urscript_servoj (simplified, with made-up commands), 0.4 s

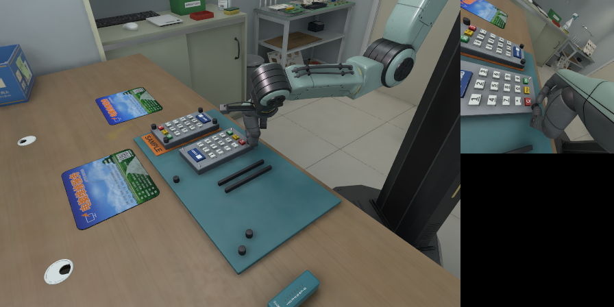R joints -21 15 85 -37 -111 102, 548 45 40, 0 -1 -100, -2 -100 1, 1, tips 21 42 129, 24 69 131, 8 54 76, -13 51 67. Torso joints 670. Base. Camera 656 705 522, -6 -78 -62, -100 9 -2
servoj([-0.3604, 0.2548, 1.4797, -0.6450, -1.9292, 1.7797])
rq_move(253)
set_thumb([0.021, 0.042, 0.129])
set_index([0.024, 0.069, 0.131])
set_middle([0.008, 0.054, 0.076])
set_ring([-0.013, 0.051, 0.067])
set_torso([0.670])
set_base([0.000, 0.000, 0.0000])

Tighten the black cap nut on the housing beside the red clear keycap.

servoj([-0.3621, 0.2130, 1.5371, -0.6572, -1.8601, 1.6569])
rq_move(251)
set_thumb([0.021, 0.041, 0.129])
set_index([0.024, 0.070, 0.131])
set_middle([0.008, 0.053, 0.076])
set_base([0.000, 0.000, -0.0002])
